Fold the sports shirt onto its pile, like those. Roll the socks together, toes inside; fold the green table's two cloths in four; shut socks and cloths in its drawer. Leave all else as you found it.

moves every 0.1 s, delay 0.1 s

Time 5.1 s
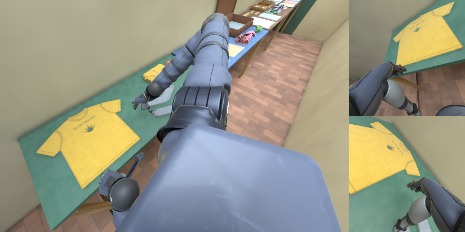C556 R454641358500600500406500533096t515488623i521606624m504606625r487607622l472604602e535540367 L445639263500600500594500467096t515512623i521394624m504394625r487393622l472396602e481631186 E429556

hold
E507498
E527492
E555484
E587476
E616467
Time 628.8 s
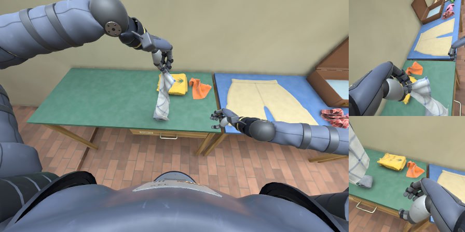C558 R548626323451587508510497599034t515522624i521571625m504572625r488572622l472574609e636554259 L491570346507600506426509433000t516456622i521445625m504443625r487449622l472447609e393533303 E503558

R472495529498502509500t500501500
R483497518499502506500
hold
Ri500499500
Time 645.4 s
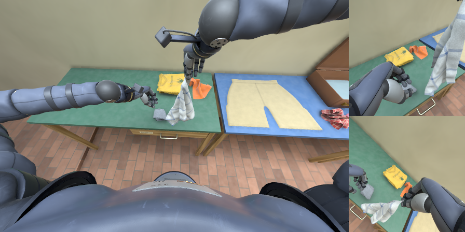C558 R514569339500600500487500599000t516544626i521553626m504548626r488547622l472549609e591497291 L476612338541591491478500402010t515466624i521441625m504441625r487440622l472439609e377556286 E503558

Lt500505500i500495500m500495500r500495500l501495500
hold
Lt500503500
Ll500499500
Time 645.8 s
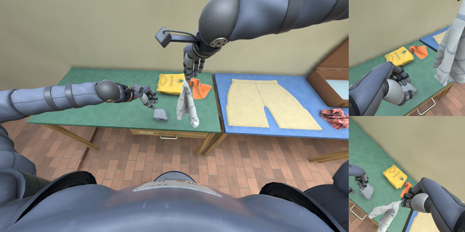C558 R514569339500600500487500599000t516544626i521553626m504548626r488547622l472549609e591497291 L475612338541591491478500402019t515470624i521436625m504436625r487436622l473434609e377556286 E503558

Lt500503500i500498500m500497500r500497500l500497500
L499500500
Lt500505500i500495500m500495500r500496500l500495500
Lr500497500
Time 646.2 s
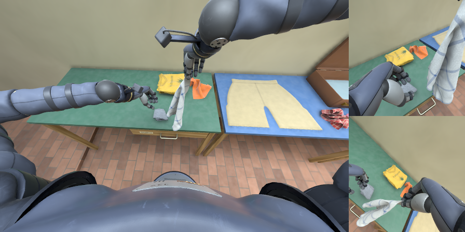C558 R514569339500600500487500599000t516544626i522553626m504548626r488547622l472549609e591497291 L475612338541591491478500402024t515473624i521434625m504433625r487433622l473431609e377556286 E503558

hold
hold
L497503498500498498500r500499500l500499500
L490509493500493495500
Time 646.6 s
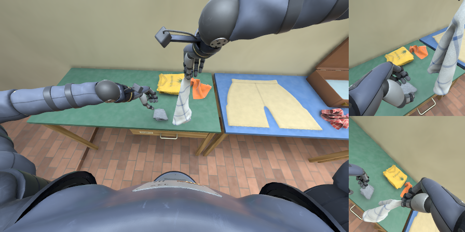C558 R514569339500600500487500599000t516544626i521553626m504548626r488547622l472549609e591497291 L475612338541591491478500402030t515476624i521430625m504430625r487430622l473428609e376556286 E503558

L485514489499489493500t500501500i500499500m500499500l500499500
L483516487499488492500
L483516488499489492500t500501500r500499500l500499500
L484516488499489492500
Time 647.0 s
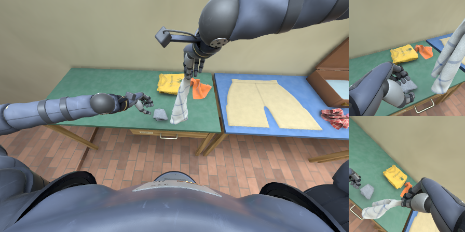C558 R514569339500600500487500599000t516544626i521553626m504548626r488547622l472549609e591497291 L469618334551586497494501400032t515476624i521430625m504430625r487430622l473428609e372560278 E503558

L487513490500490494500
L494507494500495497500
hold
hold
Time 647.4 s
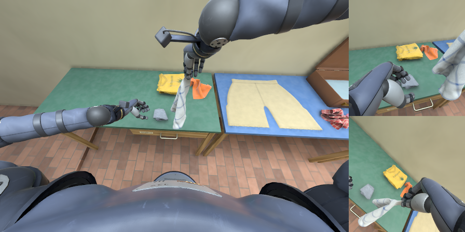C558 R514569339500600500487500599000t516544626i521553626m504548626r488547622l472549609e591497291 L465622331557582503504500400032t515477624i521429625m504430625r487429622l473427609e369562270 E503558

hold
hold
L500500500
hold
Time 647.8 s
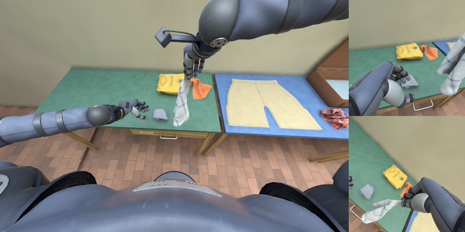C558 R514569339500600500487500599000t516544626i521553626m504548626r488547622l472549609e591497291 L465622331557582502504500400032t515477624i521429625m504430625r487429622l473427609e369562270 E503558

hold
hold
hold
hold
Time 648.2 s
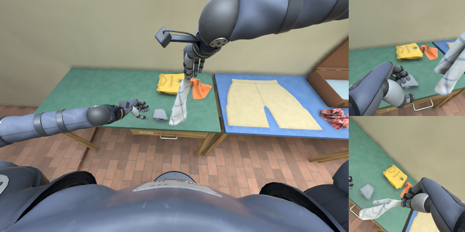C558 R514569339500600500487500599000t516544626i521553626m504548626r488547622l472549609e591497291 L465622331557582502504500400032t515477624i521429625m504430625r487429622l473427609e369562270 E503558

hold
hold
hold
hold
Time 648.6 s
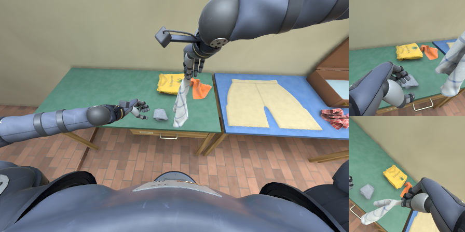C558 R514569339500600500487500599000t516544626i521553626m504548626r488547622l472549609e591497291 L465622331557582502504500400032t515477624i521429625m504430625r487429622l473427609e369562270 E503558

hold
hold
hold
hold
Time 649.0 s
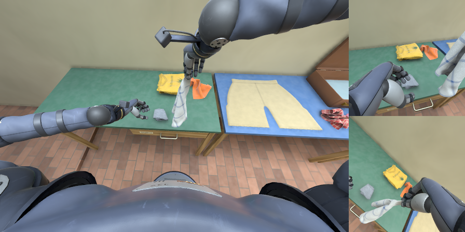C558 R514569339500600500487500599000t516544626i521553626m504548626r488547622l472549609e591497291 L465622331557582502504500400032t515477624i521429625m504430625r487429622l473427609e369562270 E503558

hold
hold
hold
hold
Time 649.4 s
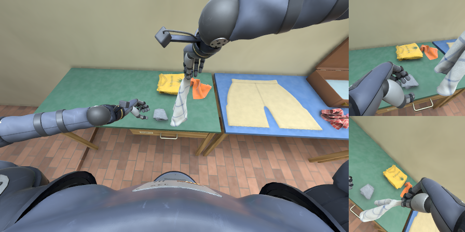C558 R514569339500600500487500599000t516544626i521553626m504548626r488547622l472549609e591497291 L465622331557582502504500400032t515477624i521429625m504430625r487429622l473427609e369562270 E503558

hold
hold
hold
hold
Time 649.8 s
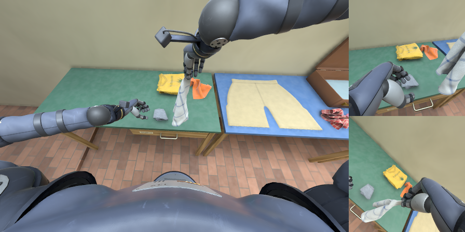C558 R514569339500600500487500599000t516544626i521553626m504548626r488547622l472549609e591497291 L465622331557582502504500400032t515477624i521429625m504430625r487429622l473427609e369562270 E503558

hold
hold
hold
hold
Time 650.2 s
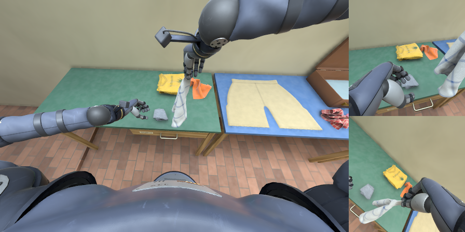C558 R514569339500600500487500599000t516544626i521553626m504548626r488547622l472549609e591497291 L465622331557582502504500400032t515477624i521429625m504430625r487429622l473427609e369562270 E503558

hold
hold
hold
hold
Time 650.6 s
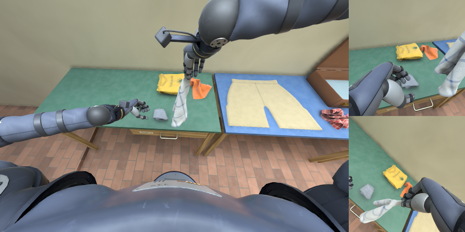C558 R514569339500600500487500599000t516544626i521553626m504548626r488547622l472549609e591497291 L465622331557582502504500400032t515477624i521429625m504430625r487429622l473427609e369562270 E503558

hold
hold
hold
hold
